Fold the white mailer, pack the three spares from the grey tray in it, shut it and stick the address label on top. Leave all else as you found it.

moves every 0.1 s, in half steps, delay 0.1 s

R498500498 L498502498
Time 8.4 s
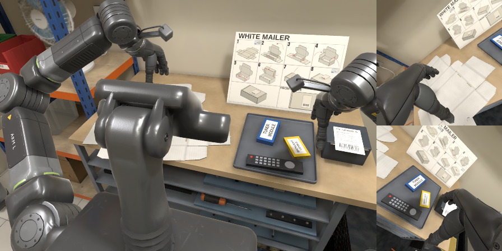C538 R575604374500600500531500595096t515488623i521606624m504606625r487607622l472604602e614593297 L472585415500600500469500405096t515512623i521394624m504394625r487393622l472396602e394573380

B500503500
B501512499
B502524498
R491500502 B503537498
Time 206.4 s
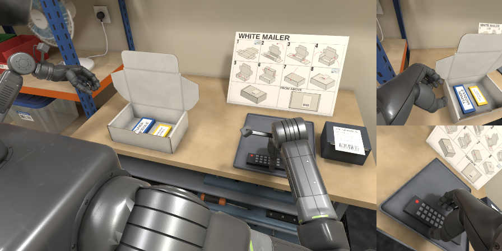C538 R558649393500600500527500596057t515510624i521583625m504583625r488584622l473585609e553622293 L407607449564574482473500404031t515476624i521430626m504430625r487430621l472427609e336614377

hold
R500502500
Rt500503500i500497500m500497500r500497499l500498500
Rt500505500i500495500m500495500r500495499l500496500
Rt500505500i500495500m500495500r500495500l500496500
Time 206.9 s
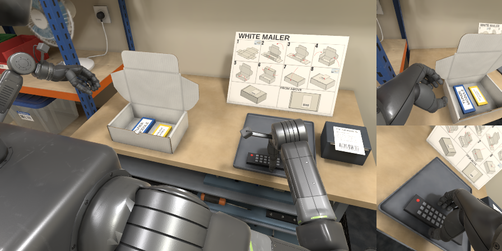C538 R558650393500600500528500596056t515511624i521582625m504582625r488583622l473585609e553622293 L407606449564574482473500404031t515476624i521430626m504430625r487430621l472427609e336614377

Rt500505500i500495500m500495500r500495500l500496500
Rt500504500i500495500m500495500r500495500l500496500
Rt500504500i500495500m500495500r500495500l500496500
Rt500504500i500495500m500495500r500495500l500496500
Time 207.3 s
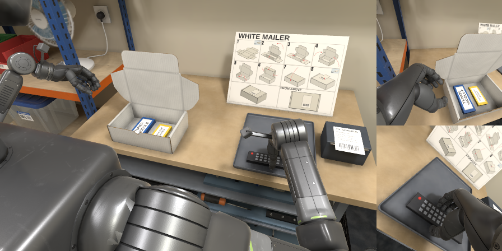C538 R558650393500600500528500596044t515517624i521575625m504576625r488576621l473579609e553622293 L407607449564574482473500404031t515476624i521430626m504430625r487430621l472427609e336614377

Rt500499500i499500500m500495500r500495500l500496500
Rt500504499i500498499m500499499r500495500l500493500
Rt501513498i500494499m500498499l500495500
Rt501522496i500489498m500497499
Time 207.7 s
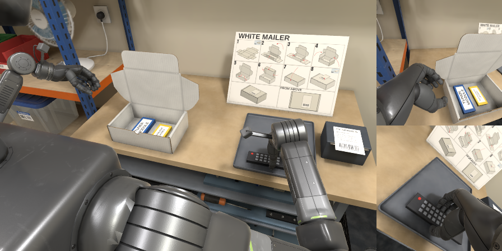C538 R558650393500600500528500596042t515516624i521573625m504572626r488570622l473573609e553622293 L407607449564574482473500404031t515476624i521430626m504430625r487430621l472427609e336614377

Rt501523496i499489498m500495499r500497499
Rt501523495i499487497m500494498l500498500
hold
Rt500522495
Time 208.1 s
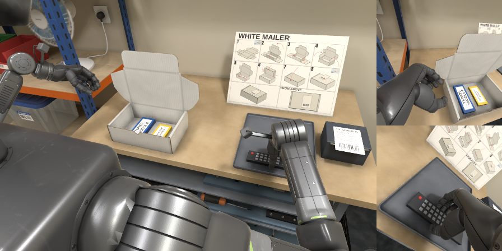C538 R558650393500600500528500596039t516519624i521573625m504572625r487570622l473569609e553622293 L407607449564574482473500404031t515476624i521430626m504430625r487430621l472427609e337614377

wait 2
R500464498
R498428500
R494404501
R481408504
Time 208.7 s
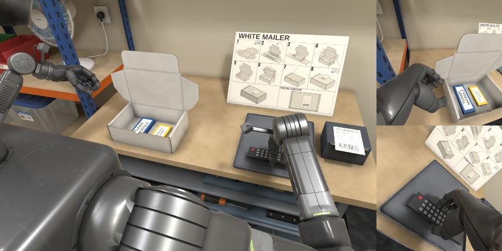C538 R558643393500600500528500596039t516519624i521573625m504572625r487570622l473569609e554620295 L407607449564574482473500404031t515476624i521430626m504430625r487430621l472427609e337614377

R450428512500502500500
R415450523
R391472530500502500500
R385478533500502500500
